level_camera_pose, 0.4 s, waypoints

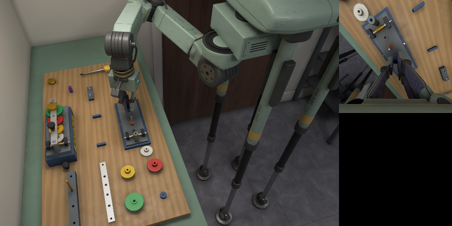R -134 695 657, 0 100 0, -97 1 24, 9. Base. Camera 791, 0 74 67, 100 -1 0
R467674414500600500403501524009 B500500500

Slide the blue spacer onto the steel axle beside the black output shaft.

R467677414500600500403501524000
